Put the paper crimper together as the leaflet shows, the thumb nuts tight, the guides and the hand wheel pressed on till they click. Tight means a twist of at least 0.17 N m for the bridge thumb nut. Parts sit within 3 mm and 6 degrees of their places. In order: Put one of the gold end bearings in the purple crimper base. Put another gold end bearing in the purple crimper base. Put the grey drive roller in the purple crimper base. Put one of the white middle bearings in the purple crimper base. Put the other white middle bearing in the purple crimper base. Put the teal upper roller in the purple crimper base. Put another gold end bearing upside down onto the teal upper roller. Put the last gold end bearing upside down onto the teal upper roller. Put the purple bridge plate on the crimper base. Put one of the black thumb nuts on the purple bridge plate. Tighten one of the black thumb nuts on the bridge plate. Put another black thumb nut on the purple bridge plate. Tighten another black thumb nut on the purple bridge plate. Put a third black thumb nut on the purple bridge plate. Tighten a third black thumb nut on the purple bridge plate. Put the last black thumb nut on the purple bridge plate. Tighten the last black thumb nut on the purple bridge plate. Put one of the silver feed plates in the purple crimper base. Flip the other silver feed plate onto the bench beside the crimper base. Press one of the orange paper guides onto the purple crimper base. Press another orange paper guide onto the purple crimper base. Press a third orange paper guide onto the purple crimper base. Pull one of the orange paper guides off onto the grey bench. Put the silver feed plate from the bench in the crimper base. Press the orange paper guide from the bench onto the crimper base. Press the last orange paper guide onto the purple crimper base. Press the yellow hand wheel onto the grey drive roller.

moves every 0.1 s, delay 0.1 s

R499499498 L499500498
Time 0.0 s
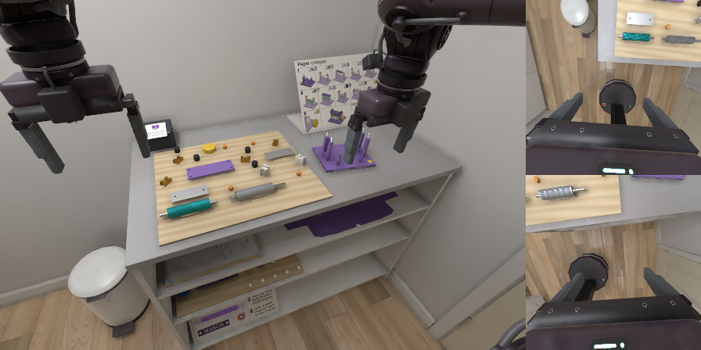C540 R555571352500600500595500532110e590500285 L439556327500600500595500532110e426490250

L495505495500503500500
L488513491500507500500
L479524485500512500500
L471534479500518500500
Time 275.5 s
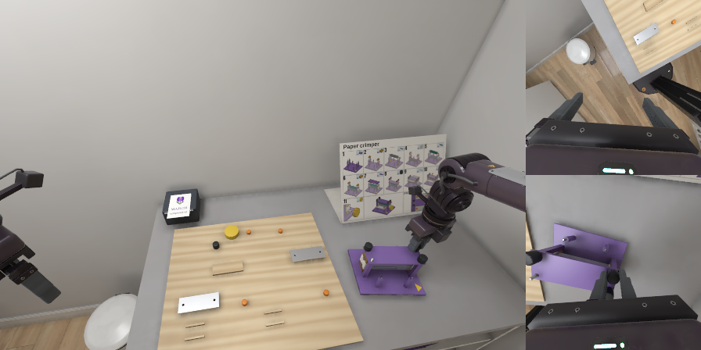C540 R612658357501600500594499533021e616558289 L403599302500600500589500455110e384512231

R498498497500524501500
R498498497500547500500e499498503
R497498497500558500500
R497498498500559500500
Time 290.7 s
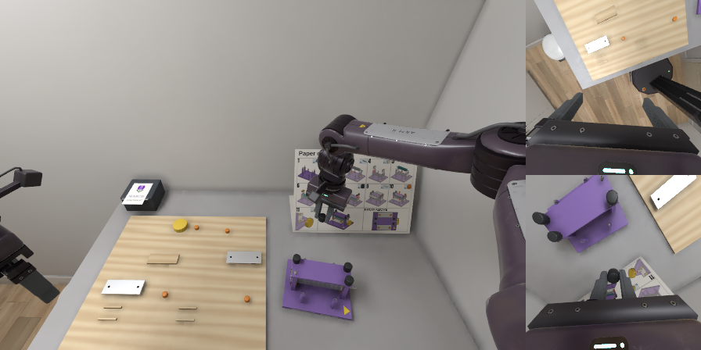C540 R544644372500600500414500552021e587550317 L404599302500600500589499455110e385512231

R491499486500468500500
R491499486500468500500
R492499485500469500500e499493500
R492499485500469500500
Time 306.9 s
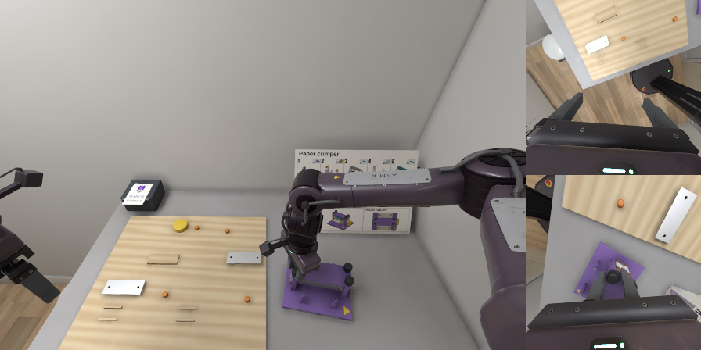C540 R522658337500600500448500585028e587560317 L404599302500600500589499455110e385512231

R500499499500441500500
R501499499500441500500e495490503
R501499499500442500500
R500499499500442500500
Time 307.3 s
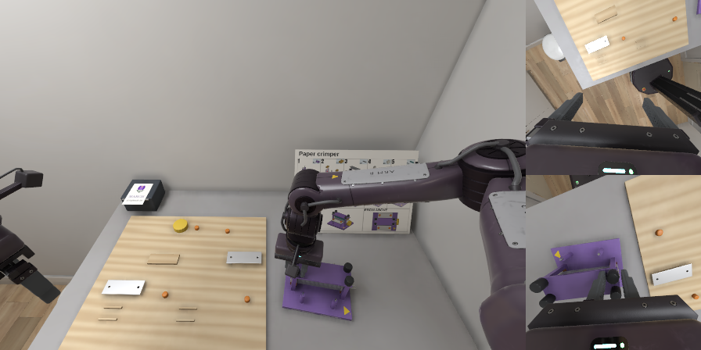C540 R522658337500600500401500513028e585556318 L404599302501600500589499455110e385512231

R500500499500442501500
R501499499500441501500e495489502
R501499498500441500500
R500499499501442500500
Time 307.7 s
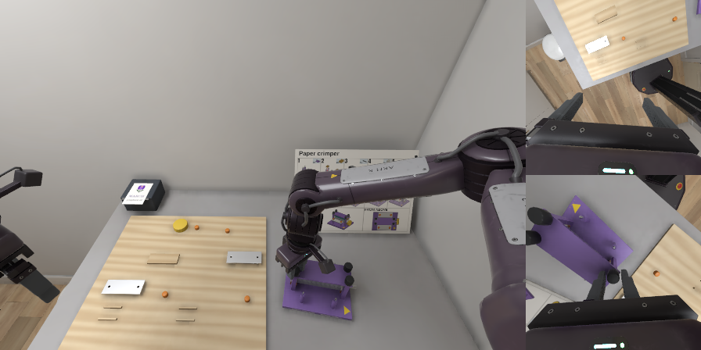C540 R522658337500600500428500431028e584552319 L404599302500600500589499455110e385512231

R500500499500442500500e498498501
R501499499500442500500
R501499499500446500484
R501499499500466500500
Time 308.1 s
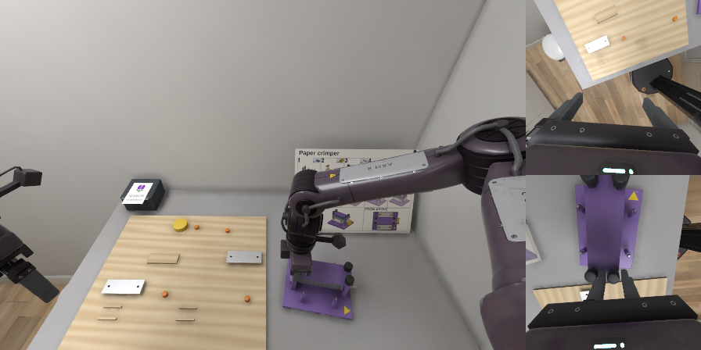C540 R522657337500600500508500400028e583549319 L404598302501600500589499455110e385512231

R500500499500488500500
hold
hold
hold
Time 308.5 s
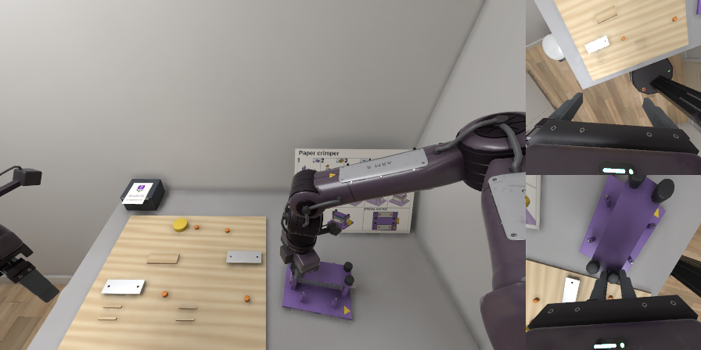C540 R522657337500600500537500407021e582547320 L404598302500600500589499455110e385512231

R500500499500504500500
R500500499500525500500
R500500499500547500500
R500500499500557500500
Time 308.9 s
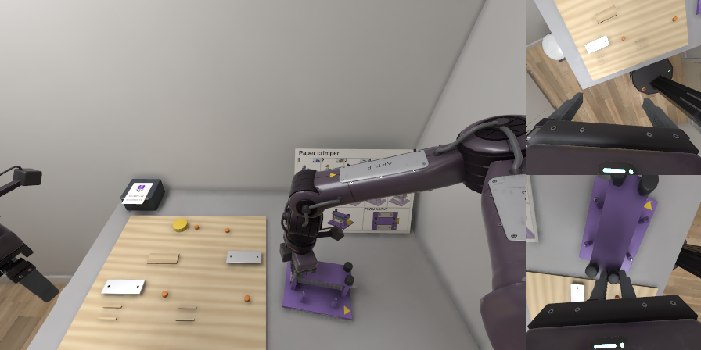C540 R522657337500600500512500401021e582548319 L404598302500600500589499455110e385512231

R500500499500558500500
R500500499500558500500
R500500499501559500500e502506500
R500500499501559500500
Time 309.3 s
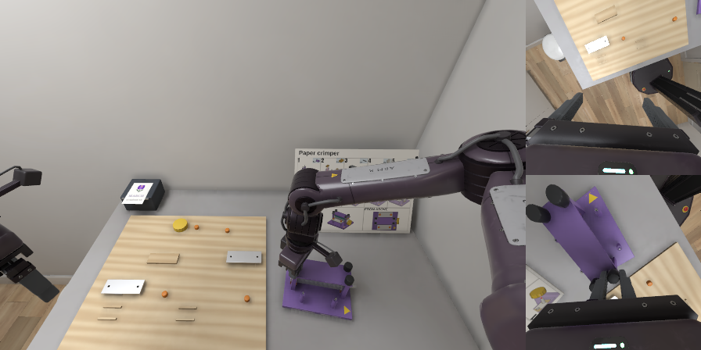C540 R522657337500600500431500428021e584554319 L404598302500600500589499455110e385512231

R500500499500558500500
R500500499500558500500
R500500499500558500500
R500500499500558500500e499507500
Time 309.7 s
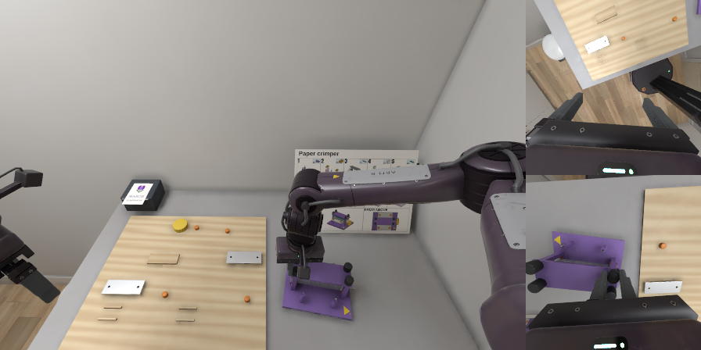C540 R522657337500600500400500508021e586557318 L404599302500600500589499455110e385512231

R500500499500559500500
R500500499500559500500
R500500499500559500500
R500500499500558500500e499505500
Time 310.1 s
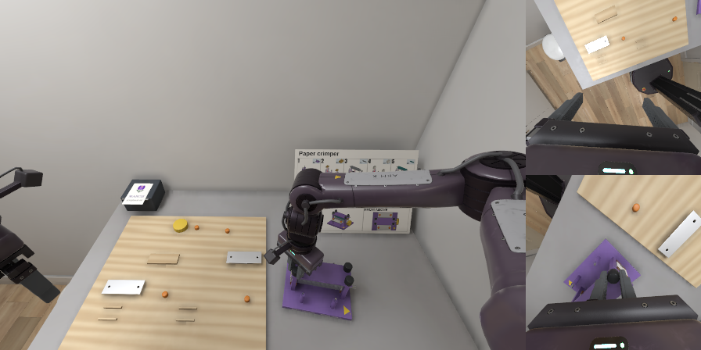C540 R522658337500600500444500583021e587561317 L404599302500600500589499455110e385512231

R500500499500558500500
R500500499500558500500
R500500499500559500500
R500500499500559500500e498506500
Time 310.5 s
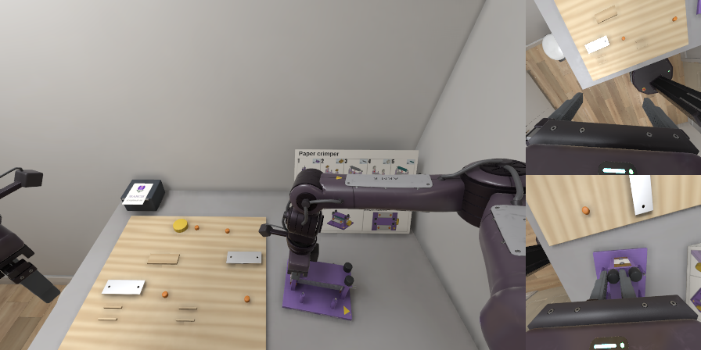C540 R522658337500600500529500596021e588564316 L404599302500600500589499455110e385512231

R500500499500558500500e497498502
R500500499500558500500
R500500500500555500500e497503501
R500500500500534500500
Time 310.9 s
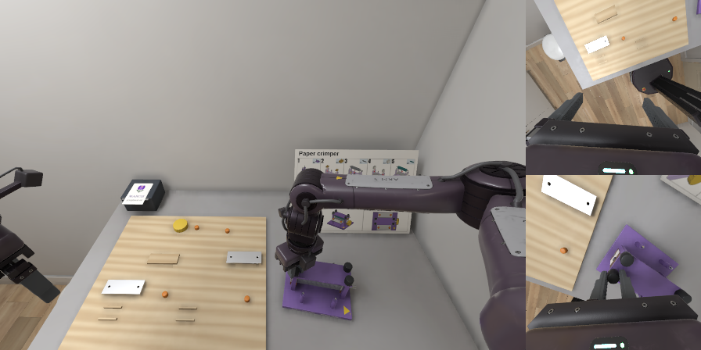C540 R522658337500600500592500539021e588565316 L404599302500600500589499455110e385512231

R500500500500512500500
hold
hold
R500500500500499500510
R500500500501499500507
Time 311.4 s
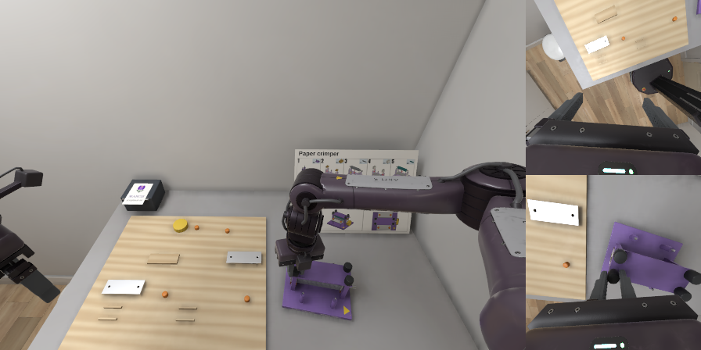C540 R522658337500600500598500519021e588565316 L403599302500600500589499455110e385512231

hold
R500500500500500500500
hold
hold
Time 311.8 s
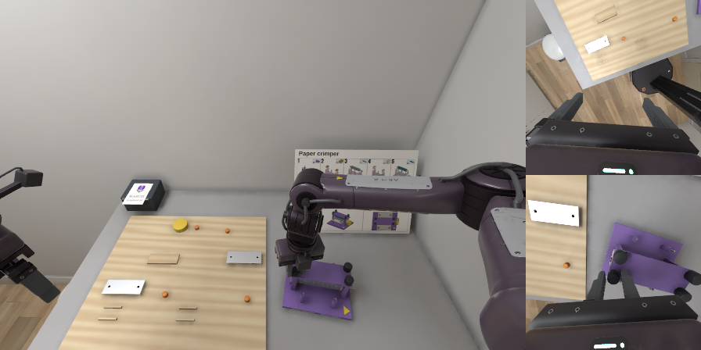C540 R522658338500600500598500519028e588565316 L403599302500600500589499455110e385512231

R501499498500495500500
R501499498500475500500
R500499498501453500500
R500499499501443500500e494493504
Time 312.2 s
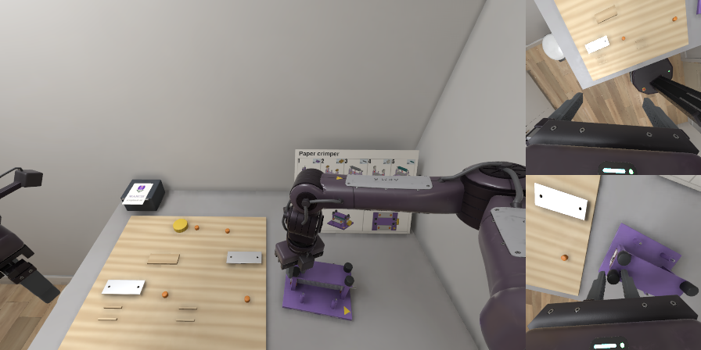C540 R522658337500600500590500544028e588565316 L404599302500600500589499455110e385512231

R501499499500442500500
R500499500500442500500
R500499499500442500500e494491504
R501499499500442500500
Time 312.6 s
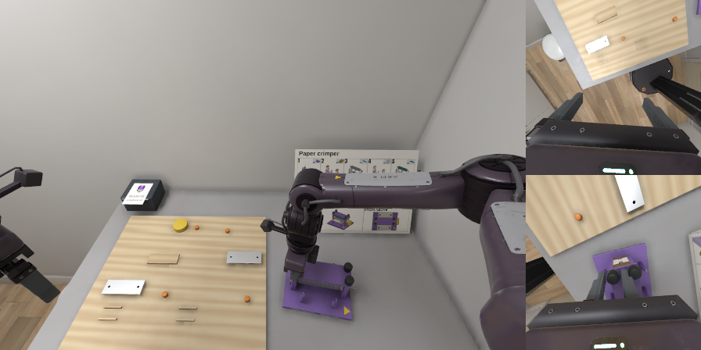C540 R522658337500600500523500597028e588562317 L404599302500600500589499455110e385512231

R500499499501442500500
R500500498500441500500
R500499499500441500500e495493503
R501500499500442500500
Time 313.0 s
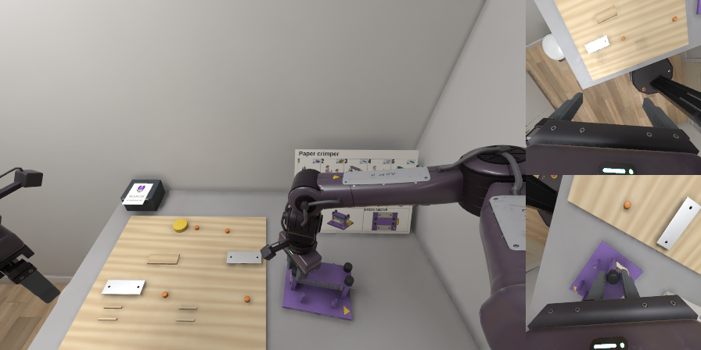C540 R522658337500600499438501579028e586559318 L404599302500600500589499455110e385512231

R501499499500442500500e494492503
R501499499500442500500
R500499499500442501500
R500500499500441501500e493489503
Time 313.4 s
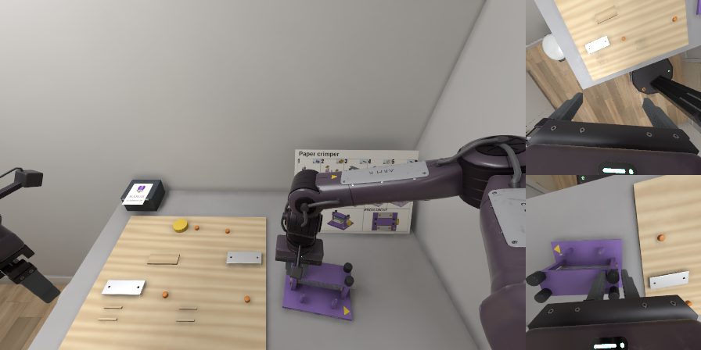C540 R522658337501600499400501502028e585555318 L404599302500600500589499455110e385512231

R501499499501441500500
R501499499501442500500
R500500499500442500500
R500499499500442500500e497497501
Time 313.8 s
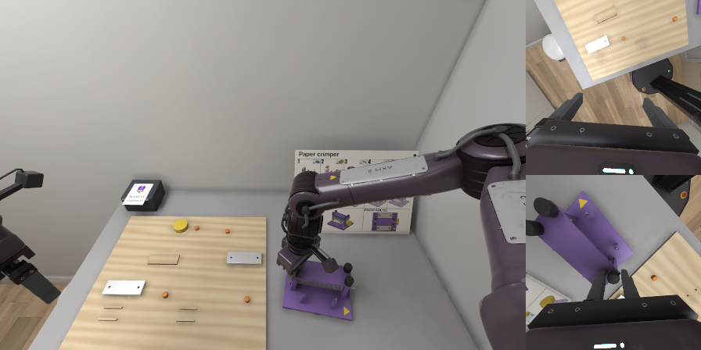C540 R522658337500600500435500424028e583551319 L404599302500600500589499455110e385512231

R501499499500442500500
R501499499500441500500e498499501
R500499499500441500500e499502501
R501500499500442500500
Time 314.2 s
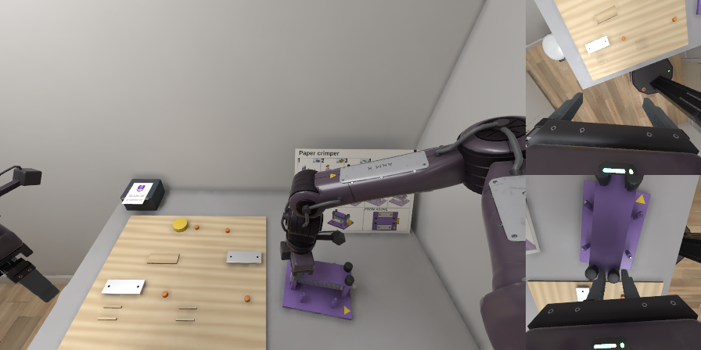C540 R522657337500600500519500402028e583549319 L404599302500600500589499455110e385512231

R501500500500446500484
R500499499500466500500
hold
hold
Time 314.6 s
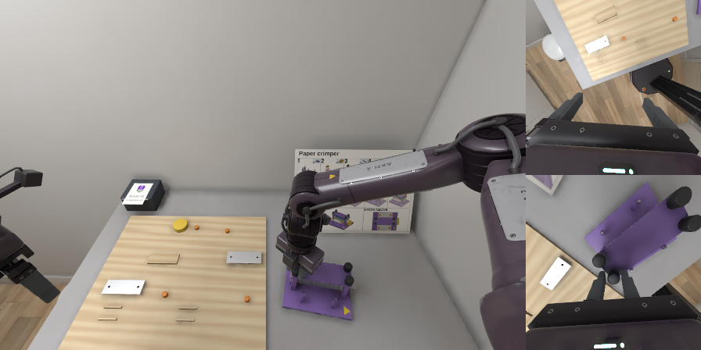C540 R522658337500600500573500432023e582548319 L404599302501600500589499455110e385512231

R500499500500500500500
hold
R500499500500504500500
R500499500500525500500
R500499500500547500500
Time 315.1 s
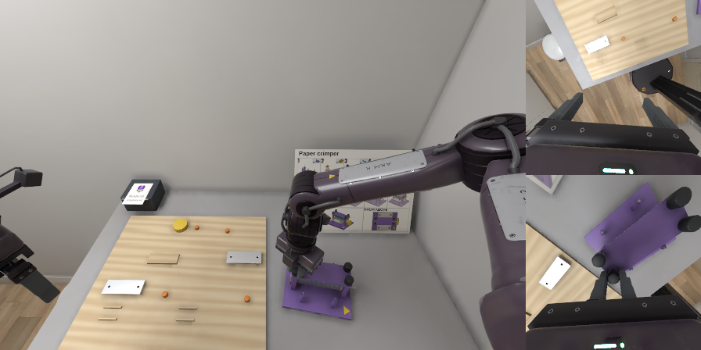C540 R522658337500600500572500431021e582548320 L404599302500600500589499455110e385512231

R500499500500557500500
R500499499500559500500e502508500 Le501500504
R500499499500559500500
R500499499500558500500
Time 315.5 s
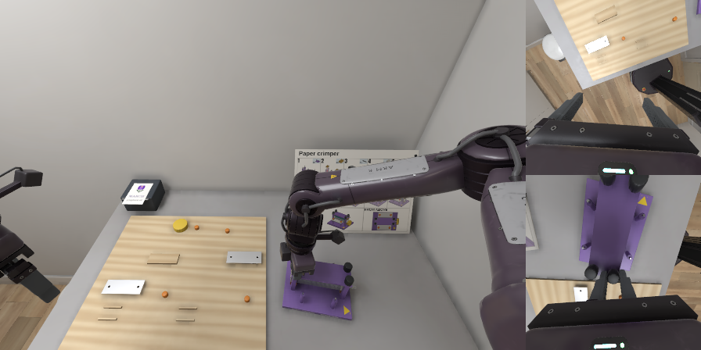C540 R522658337500600500501500400021e584552319 L404599302500600500589499455110e385512231

R500499499500558500500
R500499499500558500500e500508500
R500499499500559500500
R500499499500559500500
